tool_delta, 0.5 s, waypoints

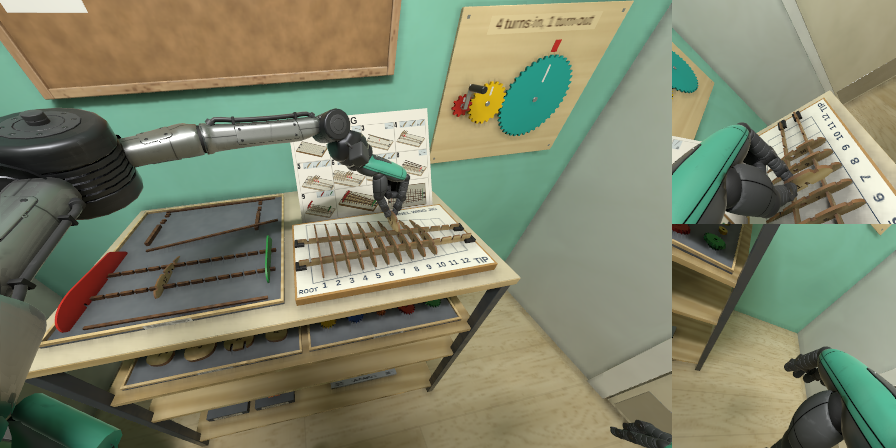R 479 569 21, 0 100 0, 26 0 96, 96, tips 15 -12 123, 21 106 124, 4 106 125, -13 107 122, -28 104 102. L 110 296 406, 12 99 -8, -97 9 -24, 0, tips 15 -40 124, 16 -55 126, 6 -45 64, -10 -43 57, -21 -41 52. Base. Head 15 30. Camera 1280, -3 63 78, 100 4 0

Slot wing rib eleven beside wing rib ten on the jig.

R500500500t500500500i500500500r500500500 L510385523501503500500t501491497i501508497m500500500r500500500l501501501 B500500500
